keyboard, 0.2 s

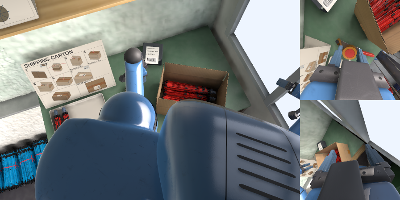R 565 969 437, -5 77 63, 88 33 -34, 94. L -50 1173 590, 9 99 8, 55 2 -83, 47. Base. Camera 1416, 0 93 37, 100 0 0

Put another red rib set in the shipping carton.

L> a49 f19 s12 k2 q9
